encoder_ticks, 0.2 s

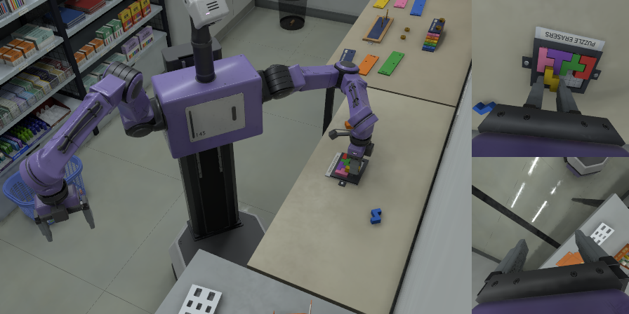R joints 152 1 -45 76 50 -101 -13, 472 -496 295, 0 0 -100, 0 100 0, 94. L joints 142 108 42 128 -55 -126 112, 353 412 45, -1 0 -100, -67 74 1, 28. Torso joints 702. Base. Camera 1346 -319 1233, -70 21 -69, 34 94 -6
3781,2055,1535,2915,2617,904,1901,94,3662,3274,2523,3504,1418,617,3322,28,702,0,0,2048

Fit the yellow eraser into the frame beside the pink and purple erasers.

3780,2055,1535,2914,2617,904,1901,94,3662,3279,2509,3503,1398,632,3310,21,702,0,0,2048
